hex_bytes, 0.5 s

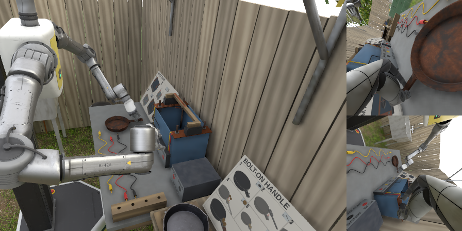R -3 579 715, 58 71 39, -53 -3 85, 15, tips 15 29 134, 16 72 135, 7 47 80, -11 43 71. L -178 882 1346, 47 87 18, -36 0 93, 4, tips 16 -36 134, 17 -64 135, 7 -48 76, -11 -43 67. Base. Camera 918, 5 52 85, 100 -9 0

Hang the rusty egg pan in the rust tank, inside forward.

800800800800800800DC380080080080080080080080080080080080073080F529800800800FFF8008008008008008008017FE7D18007EC7C5800800800
